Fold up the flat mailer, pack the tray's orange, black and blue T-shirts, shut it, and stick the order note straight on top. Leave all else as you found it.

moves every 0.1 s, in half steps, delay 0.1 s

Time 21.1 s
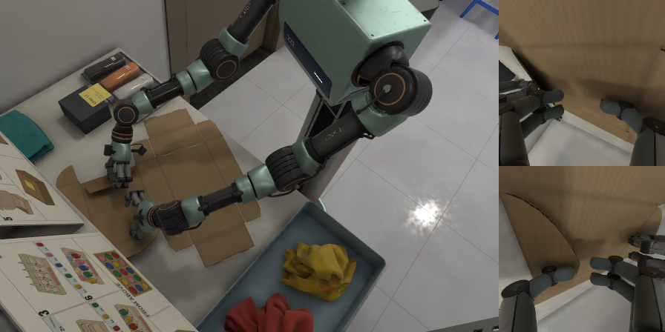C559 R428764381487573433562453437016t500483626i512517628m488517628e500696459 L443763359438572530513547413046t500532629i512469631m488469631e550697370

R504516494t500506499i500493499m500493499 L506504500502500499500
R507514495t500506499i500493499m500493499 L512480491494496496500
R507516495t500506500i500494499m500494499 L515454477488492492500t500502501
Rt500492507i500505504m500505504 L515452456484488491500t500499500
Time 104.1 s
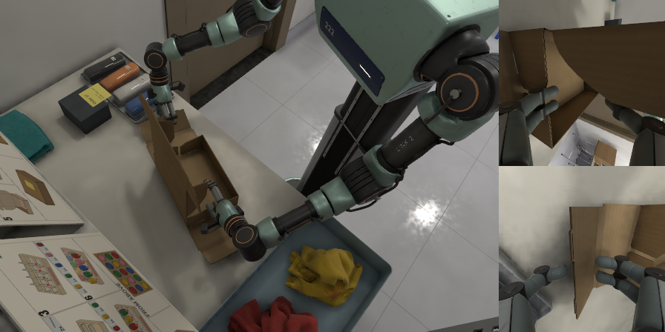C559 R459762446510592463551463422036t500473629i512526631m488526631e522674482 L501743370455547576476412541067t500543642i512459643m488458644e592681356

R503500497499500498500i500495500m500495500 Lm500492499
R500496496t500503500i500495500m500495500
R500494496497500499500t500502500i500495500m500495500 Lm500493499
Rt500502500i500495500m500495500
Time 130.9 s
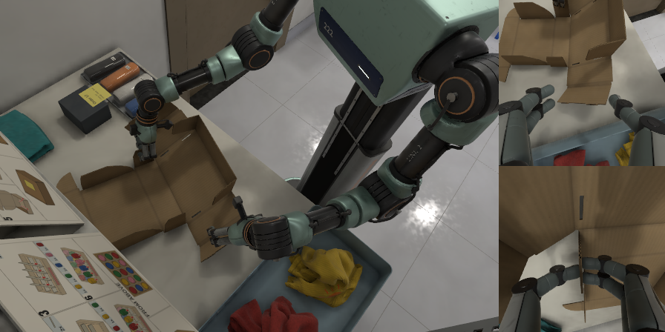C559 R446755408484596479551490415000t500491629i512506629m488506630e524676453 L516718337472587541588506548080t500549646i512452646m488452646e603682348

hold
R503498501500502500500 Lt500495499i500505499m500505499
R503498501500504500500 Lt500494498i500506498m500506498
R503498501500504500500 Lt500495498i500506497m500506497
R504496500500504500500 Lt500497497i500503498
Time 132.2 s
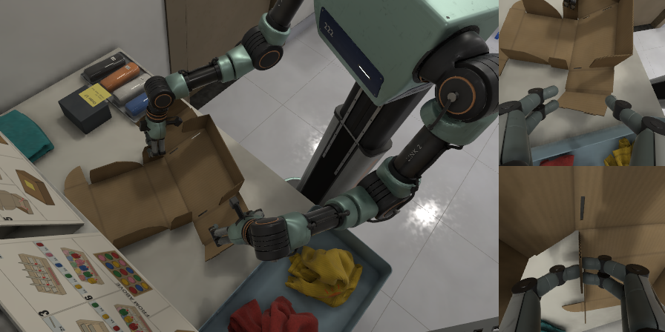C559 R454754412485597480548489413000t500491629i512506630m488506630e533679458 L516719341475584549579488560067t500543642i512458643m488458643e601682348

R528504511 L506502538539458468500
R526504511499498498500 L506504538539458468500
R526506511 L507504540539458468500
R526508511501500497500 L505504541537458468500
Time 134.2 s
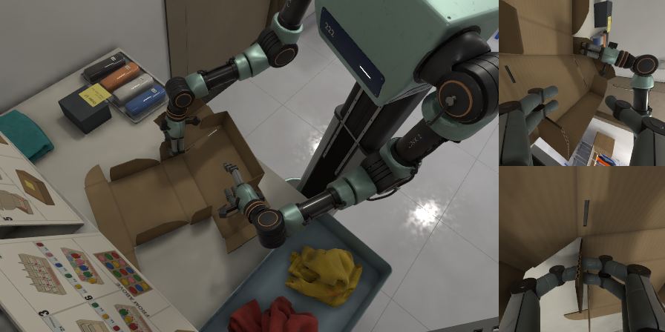C559 R467760417487597477548486413000t500491627i512507628m488507629e543682464 L514728376459546579479411541067t500543642i512458643m488458643e607682365

L500500500
L502500499
hold
L501498502
hold
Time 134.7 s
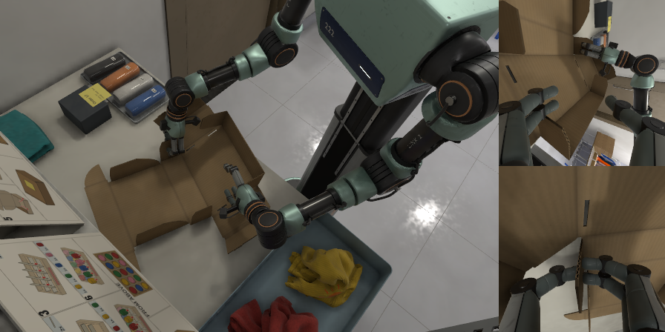C559 R467760417487597477548486413000t500491627i512507628m488507629e543682464 L514728375459546579479411541067t500543642i512458643m488458643e607682365

R519526510 L500496500496502501500t500504503i500496503m500496503
R511514506501500497500 L507484491488512518500t500506503i500494503m500494503
R502504499500500500500 L511470479477524535500
R487502494 L513464472470532546500
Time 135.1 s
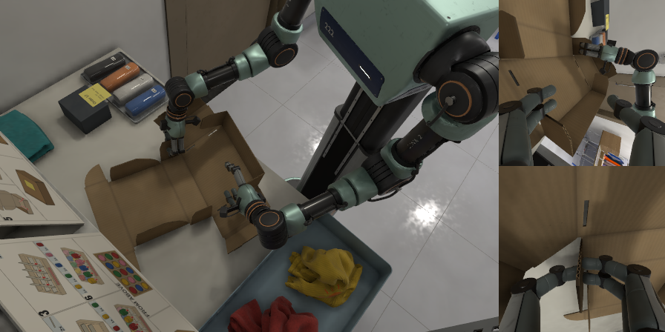C559 R467760417487597477548486413000t500491627i512507629m488507630e543682464 L515725373460548578494414550078t500548645i512453646m488453646e608683363

R472502487503502501500 L509470469467534549500
R462502485 L502484465467536549500
R459502482503502501500 L489500461467536549500
R459502484 L482510460469534548500
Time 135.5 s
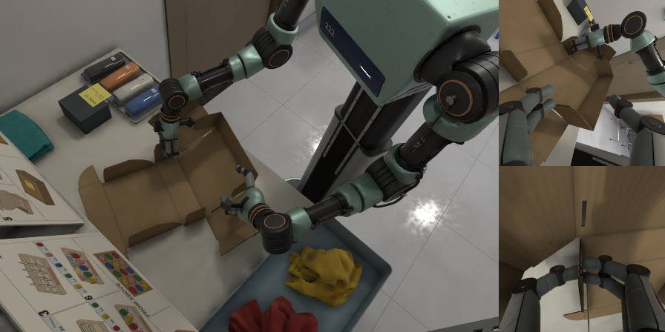C559 R460760414487597479547487413000t500492627i512507629m488507630e536681460 L516722366461553575536434565079t500549645i512452646m488452646e608683358

R464502484501502502500 L481516462470532546500
R464502484501502502500 L480518460469532546500
R464502484503502503500 L479518463469532546500
R462502485 L479518463469532546500
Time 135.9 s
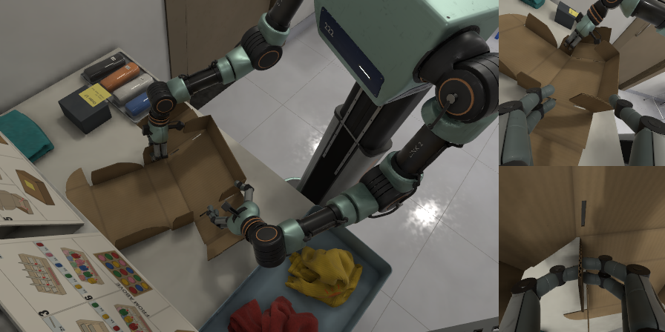C559 R452760411485597480546489412000t500492627i512507629m488507630e529678456 L511725357461556573569465564079t500549645i512452646m488452646e604682352

R465500486 L479518461469532546500
R477500492 L480518460469532546500
R490502497 L482516464470530544500
L489508478480518527500
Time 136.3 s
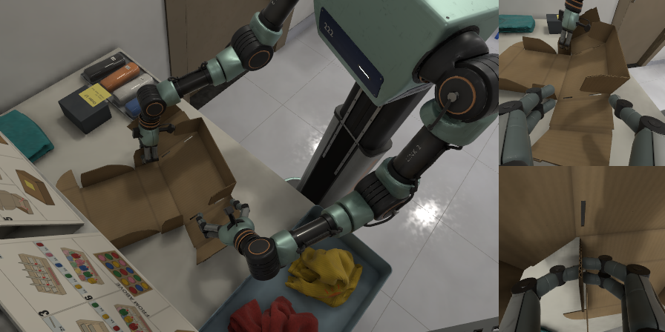C559 R447760408485597480546489412000t500492627i512507629m488507630e524676453 L507729349458559569587504549079t500549645i512452646m488452646e600681346

L497502493492508512500
hold
hold
Rt500510494i500491495m500490494
Rt500503498i500497498m500496498
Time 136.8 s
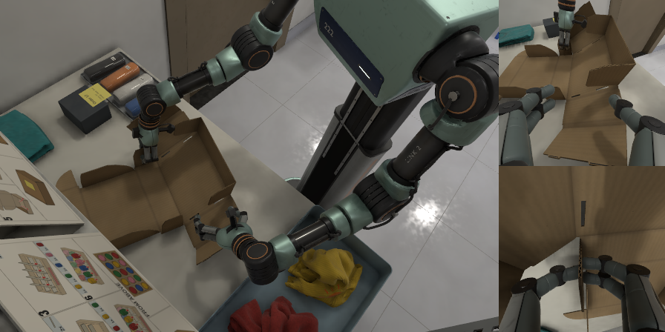C559 R447760408485597480546489412000t500491627i512507629m488507630e523676452 L506730348457559568588510546079t500549645i512452646m488452646e600681346

Rt500499500i500501500m500501500
Rt500498500i500502500m500502500
Rt500497500i500504500m500504500
Rt500496500i500504500m500504500
Rt500494501i500506501m500507500
Rt500496501m500505500
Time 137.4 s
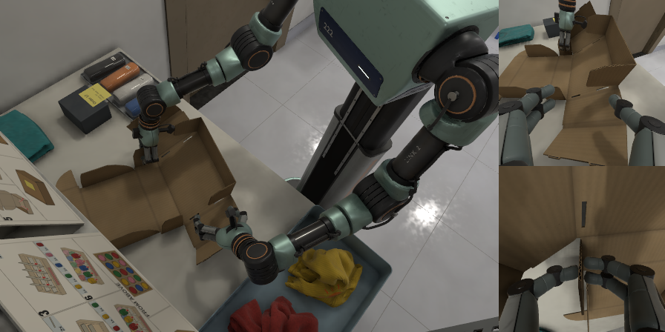C559 R447761409485597481546489412008t500486628i512512630m488512630e523676452 L506730348457559568588510546079t500549645i512452646m488452646e600681346

Rt500498501
Rt500499501
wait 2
R502496499
R500488500501500502500 L503498501
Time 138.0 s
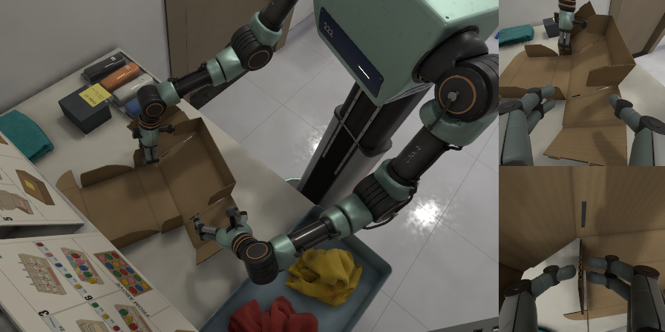C559 R447760408485597481546489412014t500484629i512515630m488515630e523676452 L506730348457559568588510546079t500549645i512452646m488452646e600681346

R497478499499498503500
R497474499499496503500
R497474499
R500484500
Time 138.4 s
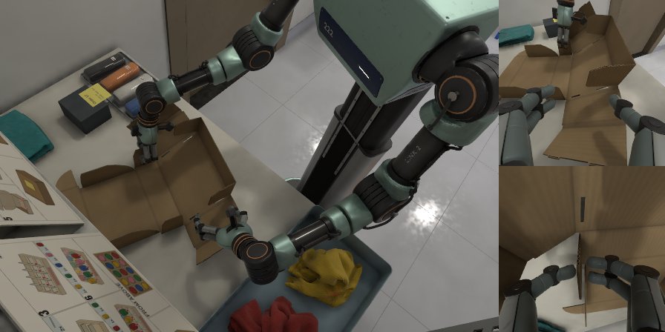C559 R446756408484597480548490413014t500484629i512515630m488515630e525676453 L506730348457559568588510546079t500549645i512452646m488452646e600681346

R500492500
hold
Rt500505500i500495500m500495500
hold
Rt500505500
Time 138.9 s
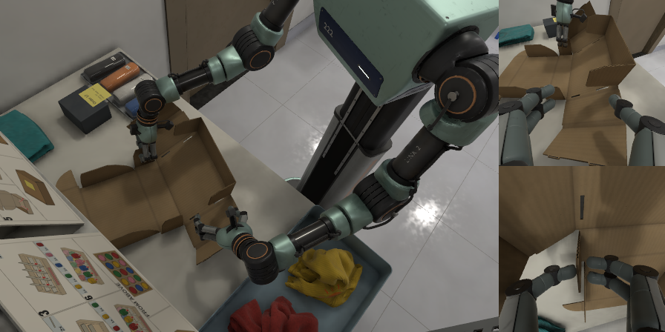C559 R446755408484597480548490413008t500487629i512512630m488512630e525676453 L506730348457559568588510546079t500549645i512452646m488452646e600681346

Rt500504500i500495500m500495500
Ri500495500m500495500
Rt500503500i500495500m500495500
Rt500501499i500499499m500499499
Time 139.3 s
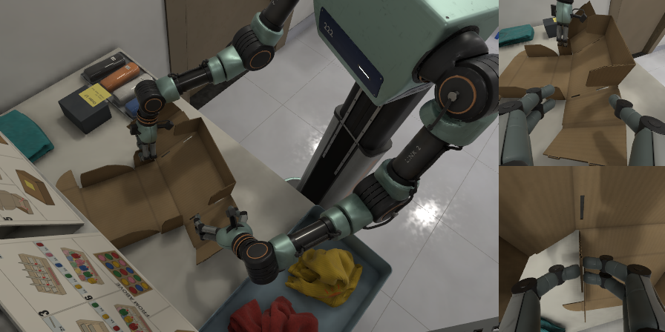C559 R446755408484597480548490413000t500490630i512507631m488507631e525676453 L506730348457559568588510546079t500549645i512452646m488452646e600681346

Rt500505496i500496497m500496497
Rt500510493i500493495m500493495
Rt500511492i500491494m500492494
Rt500511493i500491495m500491495
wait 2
R503498501
hold
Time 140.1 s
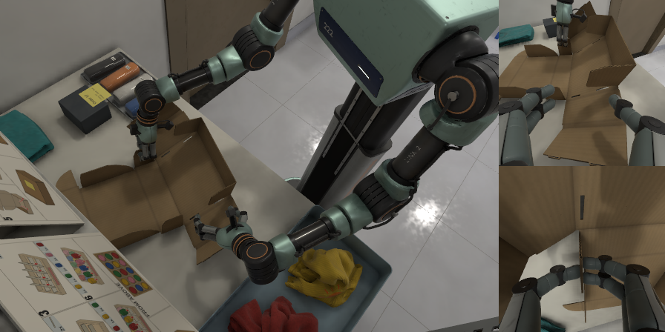C559 R446755408484597480548490413000t500492628i512507630m488507630e525676453 L506730348457559568588510546079t500549645i512452646m488452646e600681346

hold
L499520509
L494540517
L492550523502500499500
L493550520
